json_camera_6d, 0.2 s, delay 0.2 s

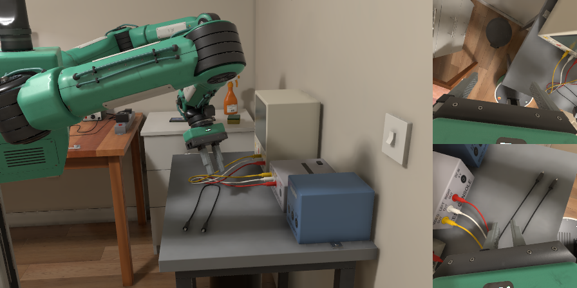R -1 69 1062, 30 94 -14, -83 19 -52, 24. L -22 -223 1420, 2 95 30, 33 28 -90, 110. Base. Camera 470, -2 -95 -30
{"right": {"position": [-0.001, 0.069, 1.062], "rotation": [0.461, -0.274, -0.844, -0.834, 0.190, -0.517], "gripper": 0.024}, "left": {"position": [-0.022, -0.223, 1.420], "rotation": [0.942, -0.122, 0.312, 0.334, 0.278, -0.901], "gripper": 0.110}, "base": [0.000, 0.000, 0.000]}

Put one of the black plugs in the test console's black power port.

{"right": {"position": [-0.031, 0.091, 0.999], "rotation": [0.239, -0.235, -0.942, -0.957, 0.108, -0.269], "gripper": 0.024}, "left": {"position": [-0.022, -0.223, 1.420], "rotation": [0.942, -0.122, 0.312, 0.335, 0.278, -0.900], "gripper": 0.110}, "base": [0.000, 0.000, 0.000]}
